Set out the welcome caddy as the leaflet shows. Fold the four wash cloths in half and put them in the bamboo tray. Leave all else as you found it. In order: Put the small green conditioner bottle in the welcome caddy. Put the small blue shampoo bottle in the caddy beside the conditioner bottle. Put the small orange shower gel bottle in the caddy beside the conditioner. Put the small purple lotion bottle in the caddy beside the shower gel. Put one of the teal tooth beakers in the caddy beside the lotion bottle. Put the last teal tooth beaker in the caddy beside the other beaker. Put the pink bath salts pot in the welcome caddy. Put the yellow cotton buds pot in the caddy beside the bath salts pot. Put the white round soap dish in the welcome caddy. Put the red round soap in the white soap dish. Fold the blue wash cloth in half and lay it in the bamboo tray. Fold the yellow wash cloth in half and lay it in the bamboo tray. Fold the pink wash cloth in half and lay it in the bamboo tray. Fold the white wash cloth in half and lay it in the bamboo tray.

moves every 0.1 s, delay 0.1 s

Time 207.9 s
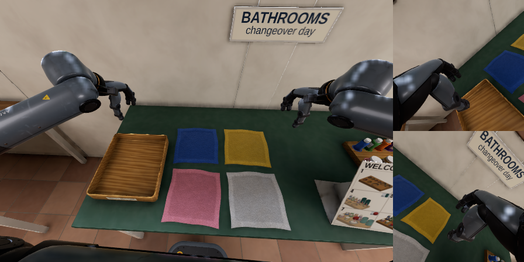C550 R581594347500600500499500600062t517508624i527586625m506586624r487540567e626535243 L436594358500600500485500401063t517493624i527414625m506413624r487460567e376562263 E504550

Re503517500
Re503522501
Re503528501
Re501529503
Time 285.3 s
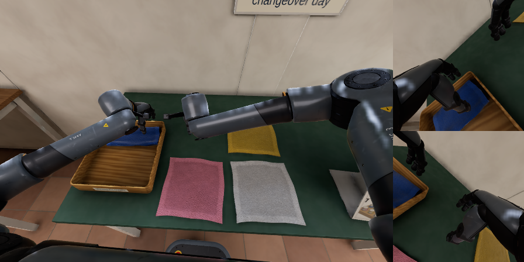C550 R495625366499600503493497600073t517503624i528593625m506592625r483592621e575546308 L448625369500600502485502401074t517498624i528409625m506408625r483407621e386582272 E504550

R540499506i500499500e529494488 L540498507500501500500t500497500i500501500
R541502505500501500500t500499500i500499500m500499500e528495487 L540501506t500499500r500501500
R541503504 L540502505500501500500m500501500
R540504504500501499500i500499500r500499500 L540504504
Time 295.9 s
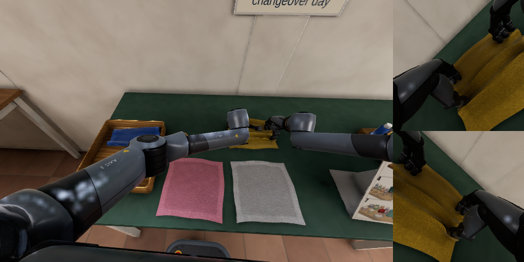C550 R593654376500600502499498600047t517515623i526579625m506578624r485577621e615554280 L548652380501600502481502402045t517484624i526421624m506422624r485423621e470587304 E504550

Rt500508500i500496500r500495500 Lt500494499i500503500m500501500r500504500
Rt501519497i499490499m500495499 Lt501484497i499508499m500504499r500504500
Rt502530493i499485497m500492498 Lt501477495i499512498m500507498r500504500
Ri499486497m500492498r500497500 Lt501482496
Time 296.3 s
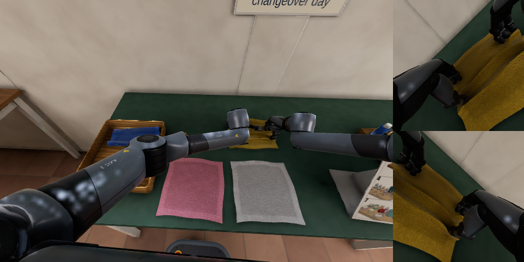C550 R593654376500600501499499600025t517531621i526570624m506574624r485573621e615554280 L548652380501600502481502402028t518471622i526428624m506425624r485427621e470587304 E504550

Rt501510498i499493499m500494500r500495500 Lt500493499m500505500r500504500
Rt500497502i500498500r501494500 Lt500502501i500502500m500504500r500505500
Rt499493503i500500501r500495500 Lt499506502i500500501
Rt499493503i500501501 Lm500503500
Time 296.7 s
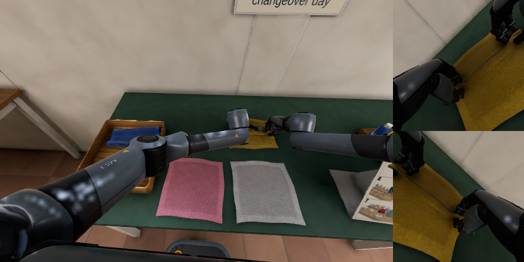C550 R593654376500600502499498600012t518539620i525565623m506570624r486567621e615555280 L548652380501600502481502402018t518465621i525432624m506428624r486432621e470587304 E504550

Rt499492503i500503501m500500501r500501500 Lt499507502i500499501m500501501r500499500
Rt499488502i501506501m500502501r500505500 Lt499510502i500496501m500499501r500496500
Rt499486502i501508501m500504501r499507500 Lt500511501i500495500m500498500r499494500
Rt499487502i501507501 Lt500510501
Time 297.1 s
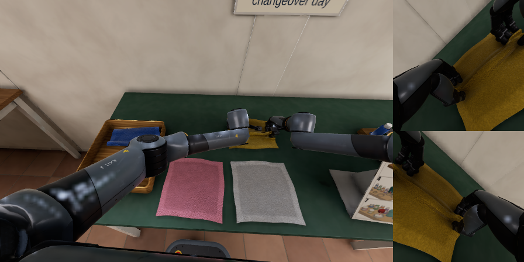C550 R593654376500600502499498600022t517530622i525568624m506570624r485569621e615555280 L548652380501600502481502402026t517472623i526431625m506428625r485430621e470587304 E504550

Rt500488501i501506500m500504500 Lt500509501i500495500
Rt500489501i500505500 Lt500508501
Rt500489501
Ri500502501 Lt499507501i500497501m500498501
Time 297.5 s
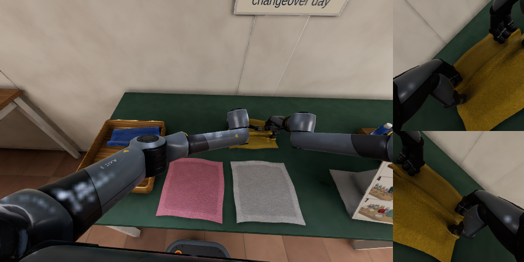C550 R593654376500600502499498600035t517522623i526574624m506574624r485573621e615554280 L548652380501600502481502402034t517478623i526428624m506427624r485427621e470587304 E504550

Rt499492501m500501501 Lt499507501i500497501
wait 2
Ri500499500
Rt499495500
Rt500499500m500499500r500497500 Lt500499500i500501500m500500501r500504500
Rt500510498i500494499m500497499r500495500 Lt501489498i500506499m500503499r501506500
R500503499t501520495i499488497m500494498 Lt501480496i499511498m500505499
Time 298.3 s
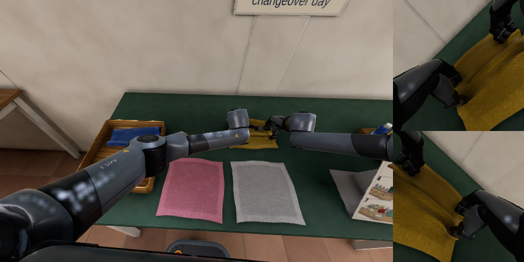C550 R593654376500600502499498600039t517518624i526574625m506574625r485573621e615554280 L548652380501600502481502402037t517480624i526427625m506427625r485427621e470587304 E504550

Rt502528492i499485496m500492497r500497500 Lt502478494i499512497m500506498r500503500
Rt502521494m500493498r500497500 L500502500t501487497i499508498m500506499r500503500
Rt501506499i500495500m500496500r500496500 Lt500499500i500503500r500504500
Rt500497502i500499501r500496500 Lt499505502i500500501m500503500
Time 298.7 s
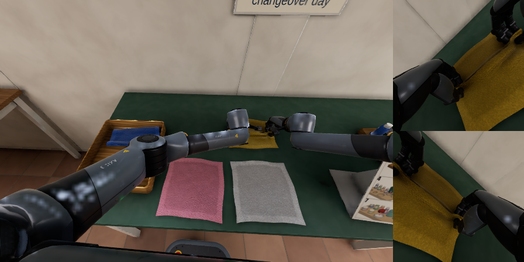C550 R593654375500600501499499600008t518540619i525563622m506567623r486567621e615554280 L548652380501600502481502402011t518461620i525437623m506432623r486434621e469587304 E504550

Rt500496503i500500501m500498501 Lt499505502r500503500
Rt500495502i500501500m500499500r500499500 Lt499506502i500499501m500501501r500501500
Rt499490503i500504501m500500501r500503500 L499501500t499508503i500497501m500500501r500497500
R500501500t499489503 Lt500508502m500501501
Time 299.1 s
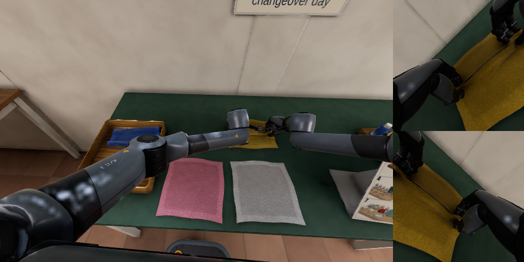C550 R593654376500600502499498600012t518536621i525563623m506567624r486564621e615555280 L548652380501600502481502402015t517466622i525436624m506433624r486437621e470587304 E504550

Rt499489503i500504502 Lt500508502i500497501
Rt499491502i500503502 Li500497501m500502500
Rt499497501i500500501m500498501r500498500 Lt500502501i500500501m500503500r500502500
Rt500503500i500498500m500499500r501494500 Lt500495499i500502499m500502499r501506500
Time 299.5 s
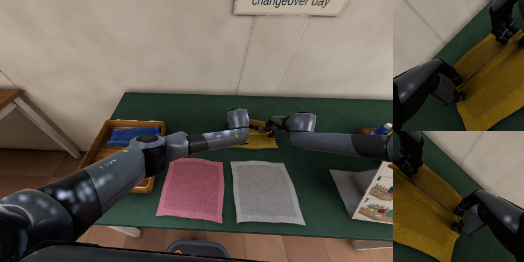C550 R593654376500600502499498600021t517529624i525566625m506566625r486566621e615554280 L548652380501600502481502402022t517472624i525434625m506433625r486434621e469587304 E504550

Rt501510498i500495498m500497499r501493500 Lt501489497i500506498m500504498
Rt501512497i499493498m500496498 Lt501486496i499507498m500505498r500504500
Lt501487496i499507498
Rt501514496i499493498m500496499 Lt502483494i499510497m500506499
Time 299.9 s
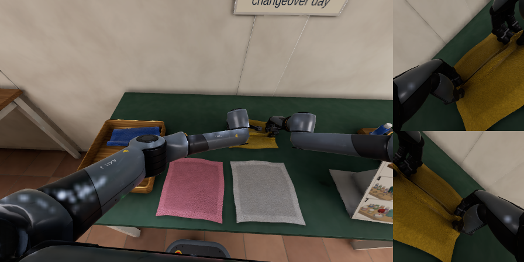C550 R593654376500600502499498600010t517536622i525561624m506564624r486560621e615554280 L548652380501600501481502402008t517462621i525439624m506436624r486440621e469587304 E504550

Rt501514496i499493498m500495499 Lt502481492i499512496m500506498r500501500
Rt502520492i499488496m500493498r500499500 Lt503479490i499514495m500508497
Rt503523490i499486495m500492497r500498500 L500501500t503479490i499515495r500502500
Rt503525488i499484494m500491497r500498500 Lt503478490m500507498
Rt503525488i499483494m500491497r500498500 Li499516494r500502500
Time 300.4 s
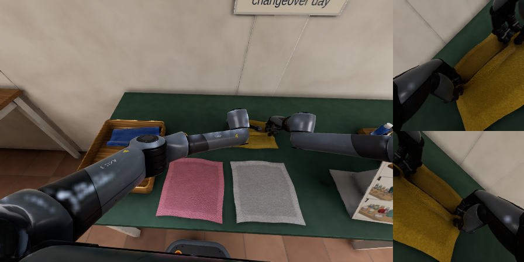C550 R593654376500600502499498600005t518540622i525561624m506562624r486558621e615554280 L548652380501600501481502402003t517458621i525440624m506439623r486441621e469587304 E504550

Rt503526488m500491497 Lt503477489i499517494m500508498r500502500
Rt503526487i499482493 Lr500502500
Rt503527487m500490496r500498500 Lm500509497
Lt504476488i499518493r500502500
hold
Ri498481493
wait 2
Rt504528486m500489496r500499500 Lt504475488
hold
R501499499 L500499500i498519493m500509497r500501499
R501496499 L500496500
